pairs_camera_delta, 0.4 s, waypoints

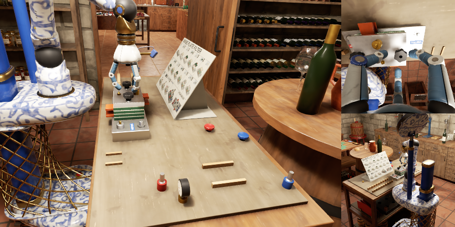R -149 -99 848, -3 89 45, -37 41 -83, 53, tips 0 -34 147, 30 18 146, -30 17 147. Base. Camera 479, 4 -89 -45

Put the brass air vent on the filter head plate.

position x=-2 y=-65 z=+78 rotation rx=-5.1 ry=-29.4 rz=-24.0 grip=-1 thumb thumb_x=+0 thumb_y=-1 thumb_z=+0 index index_x=+0 index_y=+0 index_z=+0 middle middle_x=+0 middle_y=+0 middle_z=+0 | base forward=+0 left=+0 turn_left=+0.0
